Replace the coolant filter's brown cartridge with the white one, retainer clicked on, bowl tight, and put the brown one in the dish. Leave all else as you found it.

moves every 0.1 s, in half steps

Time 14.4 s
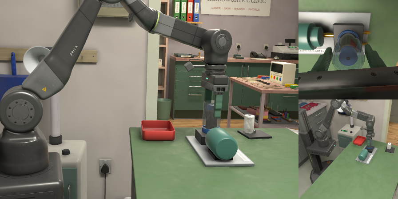C512 R550562519500600500489500599069e466466508

R498498500500612500500
R498498500500612500500
R498498500500612500500
R498498500500612498500
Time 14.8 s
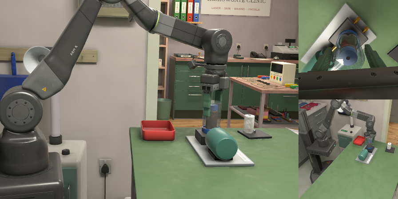C512 R551561519500600500566500575069e466466508

R498500500500612498500
R498498500500612500500
R498498500500612500500
R498498500500612500500
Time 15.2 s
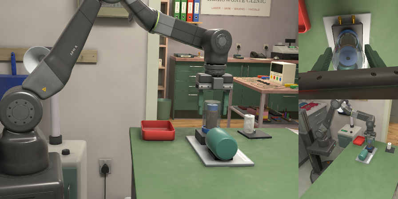C512 R550562519500600500600500502069e466466508

R498498500500612500500
R498498500500614498500
R498500500500614498500
R498498500500604500500
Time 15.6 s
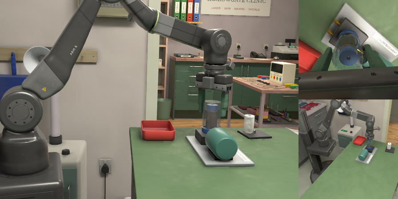C512 R550562519500600500569500427069e466466508

R498498500500566500500
hold
hold
R498498500500500500482
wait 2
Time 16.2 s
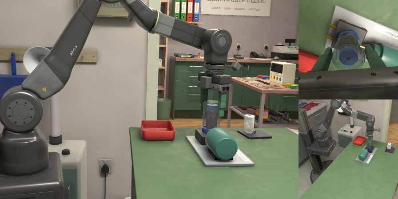C512 R550561519500600500553500415069e466466508

hold
hold
hold
R498500500500492500500
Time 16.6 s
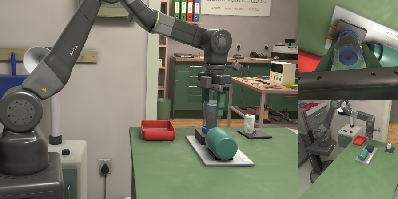C512 R550561518500600500554500416058e466466508

R498498500500454500493
R498498500500412500504
R498498500500392500500
R498498500500388500500
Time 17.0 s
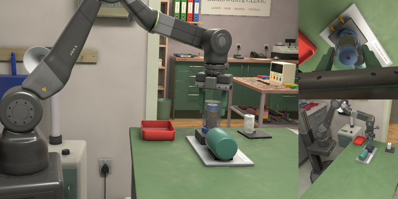C512 R550561518500600500593500464058e466466508

R498498500500388500500
R498496500500388500500
R498496500500388500500
R498496500500388500500
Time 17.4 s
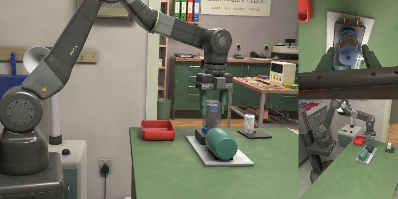C512 R551561518500600500589500545058e466465507

R498496500500388500500
R498496500500386500500
R498496500500386500500
R498496500500388500500
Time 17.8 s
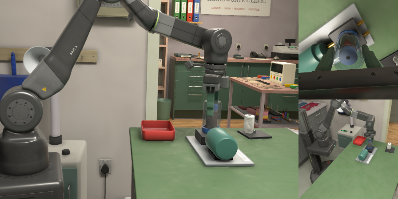C512 R551561519500600500527500596058e466465507

R498494500500388500500
R498494500500388500500
R498494500500388500500
R498494500500388500500
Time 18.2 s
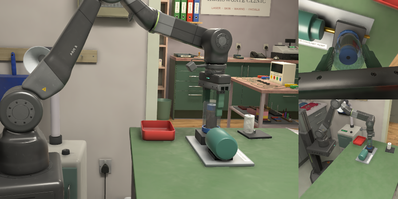C512 R551561519500600500447500585058e466465507

R498494500500388500500
R498494500500388500500
R498494500500388500500
R498492500500388500500
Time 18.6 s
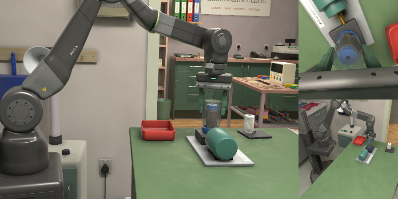C512 R550561519500600500402500518058e466465507

R498492500500388500500
R498492500500388500500
R498492500500388500500
R498492500500386500500
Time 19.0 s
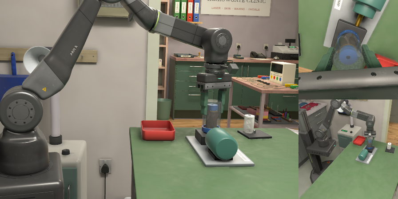C512 R550561519500600500421500439058e466465507

R498492500500386500500
R498490500500388500500
R498490500500388500500
R498490500500396500500
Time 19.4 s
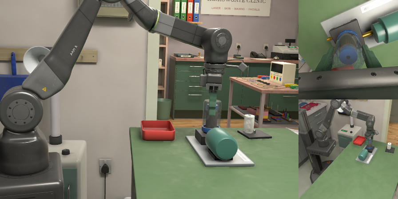C512 R550561519500600500491500400058e466465507

R498490500500434500500
R498496500500476500500
hold
hold
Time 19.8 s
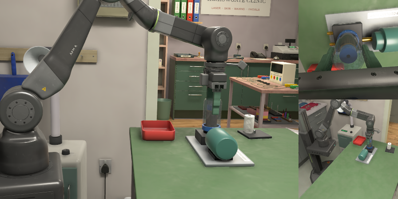C512 R551560519500600500511500401058e466465507

R496480499
R496456499
R498426500
R496406499
